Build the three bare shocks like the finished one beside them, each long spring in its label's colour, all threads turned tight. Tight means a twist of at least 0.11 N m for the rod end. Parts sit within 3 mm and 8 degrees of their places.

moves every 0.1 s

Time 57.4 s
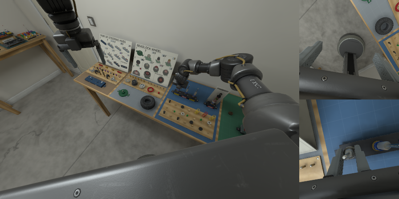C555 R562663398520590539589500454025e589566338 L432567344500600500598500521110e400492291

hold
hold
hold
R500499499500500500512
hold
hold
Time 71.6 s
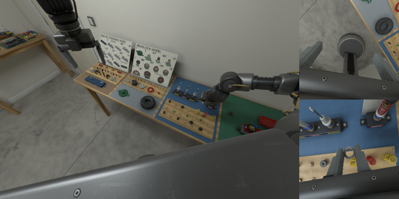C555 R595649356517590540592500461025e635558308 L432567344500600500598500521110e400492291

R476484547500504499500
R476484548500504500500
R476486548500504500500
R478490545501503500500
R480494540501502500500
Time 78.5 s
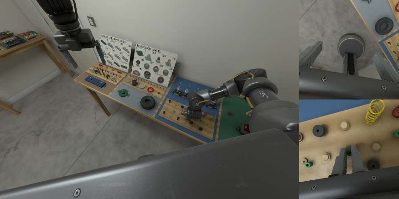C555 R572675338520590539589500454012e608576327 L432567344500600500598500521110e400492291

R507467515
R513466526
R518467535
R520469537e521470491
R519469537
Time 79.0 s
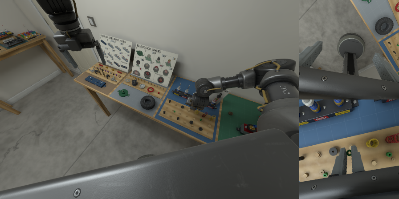C555 R579659352520590539589500454012e617562325 L432567344500600500598500521110e400492291

R519469538
R518469538
R518470538
R519475537
R518483536
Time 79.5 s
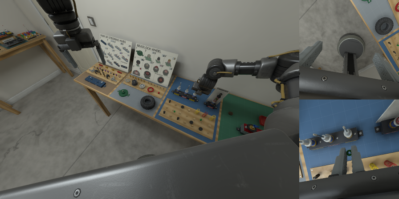C555 R589643371520590539589500454012e623552321 L432567344500600500598500521110e401492291

R516491531
R512497524
R507500514
R503501506
hold
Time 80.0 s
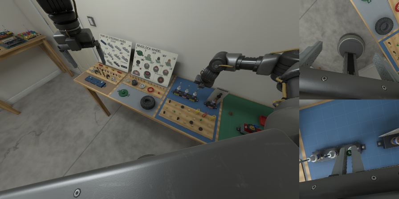C555 R594641382520590539589500454012e623551321 L432567344500600500598500521110e400492290

R500500499
hold
hold
R499504500
R499508501e497501503
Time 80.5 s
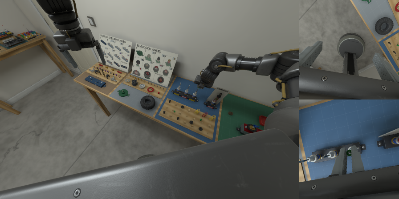C555 R594643382520590539589500454012e623551322 L432567344500600500598500521110e400492291

R499512501
R499514501
R499519500
R500522500
R500521500
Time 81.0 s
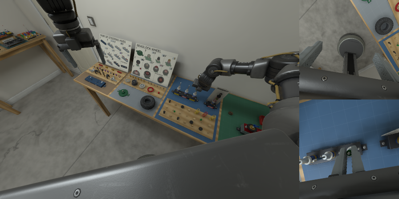C555 R593651382520590539589500454012e621555323 L432567344500600500598500521110e400492291

R500517500
R500510500
hold
hold
hold
R499500500500500500512
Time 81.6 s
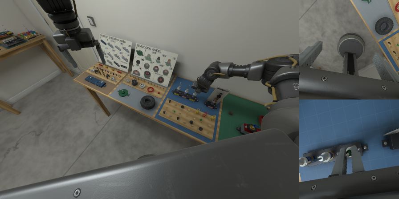C555 R594655382520590539589500454012e620558323 L432567344500600500598500521110e401492291

hold
hold
hold
R499499497
R494497485
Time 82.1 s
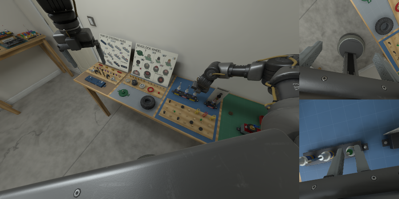C555 R593655381520590539589500454024e620558323 L432567344500600500598500521110e401492290

R489495470500499500500
R490498458500498500500
R496504451500497500500e515500486
R504511449500497500500
R509514450500497500500
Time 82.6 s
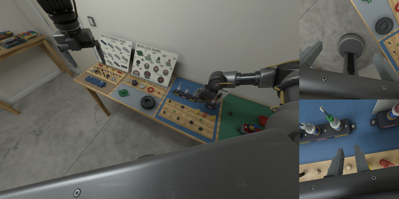C555 R591657359518590540590500457024e627558317 L432567344500600500598500521110e401492291

R511516450499497500500
R510516450499497500500
R509515452500496500500
R509513456500497500500
R508510465e513503480
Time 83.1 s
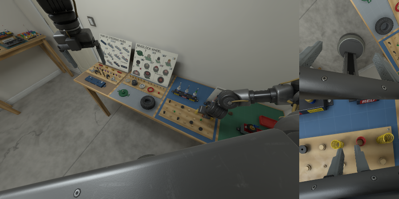C555 R596664335517590541593500462024e638563304 L432567344500600500598500521110e400492291

R505508474
R502504487
R501502495
R500500500
hold
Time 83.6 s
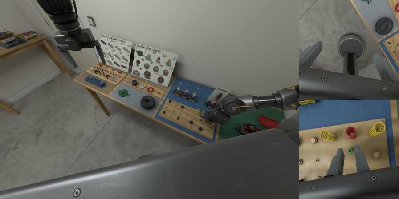C555 R598666330516590540593500462024e640564300 L432567344500600500598500521110e400492290

R500502500
R499513500500499500500
R499525501
R499527501
R499521500
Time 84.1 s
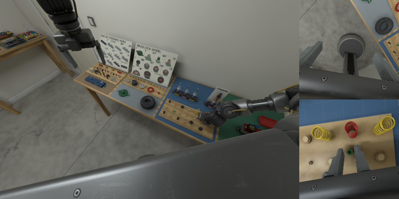C555 R597675330516590541593500463024e638568301 L432567344500600500598500521110e400492291

R499511500
R499504500
hold
hold
R500500500500500500485
hold
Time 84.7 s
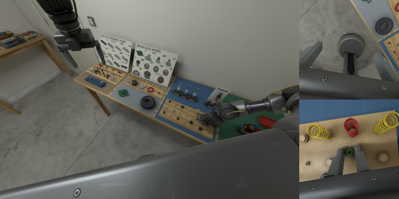C555 R597677330516590541593500463024e638570302 L432567344500600500598500521110e400492291

hold
hold
R500499499
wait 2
R500500500500500500490
hold
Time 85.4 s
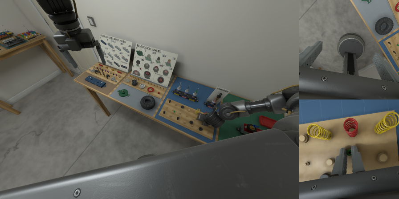C555 R597677330516590541593500463012e638570301 L432567344500600500598500521110e400492291

hold
R500497500
R499483501
R498468505
R494462518500502500500e497480513
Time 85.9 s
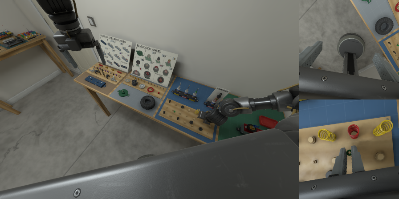C555 R596669332516590541593500463012e639567301 L432567344500600500598500521110e400492291

R491465532500503500500e486481525
R488470543500503499500
R487474547500503499500
R485476548
R486476547500503500500
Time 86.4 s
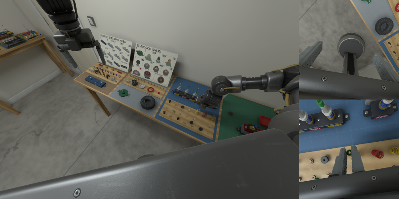C555 R590654353518590540591500459012e631558313 L432567344500600500598500521110e401492290

R486476546500503500500
R485476547500503500500e475484525
R485477547
R485478547500502500500
R486484544500502500500
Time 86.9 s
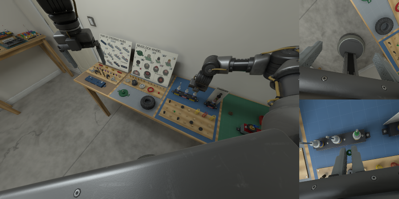C555 R582642377519590539589500455012e618551325 L432567344500600500598500521110e401492290

R487490541
R490496532501501500500
R493500523
R497501511
R499500503
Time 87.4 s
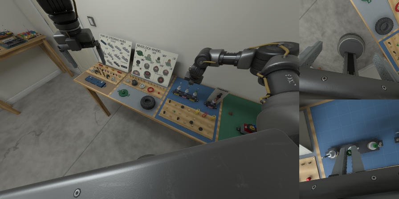C555 R578641390520590539589500453012e609551331 L432567344500600500598500521110e401492290

hold
hold
hold
R499504501
R498509501
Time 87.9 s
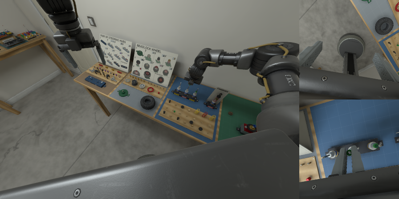C555 R578642390520590539589501454012e609552331 L432567344500600500598500521110e400492291

R499513501
R500514500
R500519500500500500500e495509502
R500522500e495510502
R500521500e495509502
